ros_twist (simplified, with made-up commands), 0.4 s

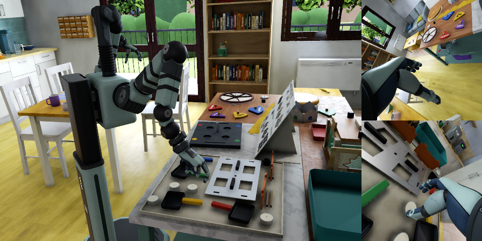R 157 -558 917, 0 1 -100, 46 -89 -1, 62, tips 13 2 105, 20 76 106, 5 76 105, -9 34 56. L 346 422 1201, 0 0 -100, -100 0 0, 81, tips 13 10 103, 18 -89 104, 3 -89 105, -11 -90 102. Base. Camera -368 -1379 1518, 46 81 -36, 86 -51 -5

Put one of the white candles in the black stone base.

right_twist: {linear: {x: -0.037, y: 0.004, z: -0.022}, angular: {x: 0.00, y: 0.00, z: -0.06}}
right_gripper: {position: 0.061}
right_thumb: {thumb_x: 0.000, thumb_y: 0.000, thumb_z: 0.000}
right_index: {index_x: 0.000, index_y: 0.000, index_z: 0.000}
right_middle: {middle_x: 0.000, middle_y: 0.000, middle_z: 0.000}
right_ring: {ring_x: 0.000, ring_y: 0.000, ring_z: 0.000}
left_twist: {linear: {x: 0.001, y: -0.001, z: 0.000}, angular: {x: 0.00, y: 0.00, z: 0.00}}
left_gripper: {position: 0.081}
left_thumb: {thumb_x: 0.000, thumb_y: 0.000, thumb_z: 0.000}
left_index: {index_x: 0.000, index_y: 0.000, index_z: 0.000}
left_middle: {middle_x: 0.000, middle_y: 0.000, middle_z: 0.000}
left_ring: {ring_x: 0.000, ring_y: 0.000, ring_z: 0.000}
cmd_vel: {linear: {x: 0.000, y: 0.000}, angular: {z: 0.000}}
